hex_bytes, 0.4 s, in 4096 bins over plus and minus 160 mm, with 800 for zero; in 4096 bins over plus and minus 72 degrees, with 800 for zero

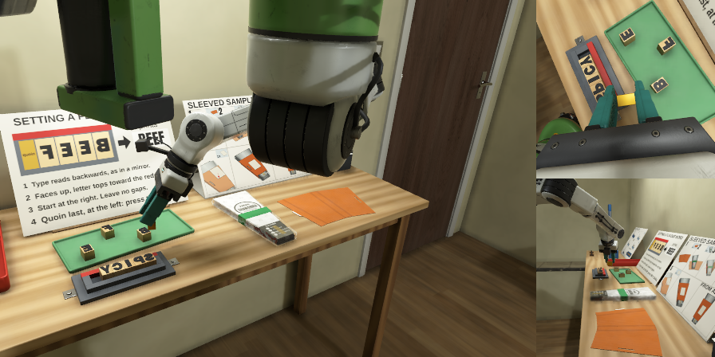R -240 435 774, -52 84 -16, -30 0 95, 29. Base. Camera 539, 2 39 92, 100 -6 0

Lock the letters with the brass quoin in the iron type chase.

AFC4F3AE38AD7FD6F1CAC800800800
